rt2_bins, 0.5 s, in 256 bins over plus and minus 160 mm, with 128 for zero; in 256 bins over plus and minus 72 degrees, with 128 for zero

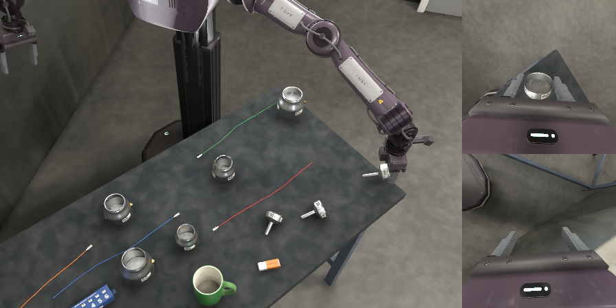R 386 -399 223, 33 0 -94, 92 -23 32, 95. L 223 821 62, -4 15 -99, 95 31 0, 61. Base. Camera 1143 608 1201, -56 -20 -80, -36 93 2

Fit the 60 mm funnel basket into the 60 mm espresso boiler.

0 128 128 128 128 128 128 35 153 89 177 129 122 117 136 128 128 128
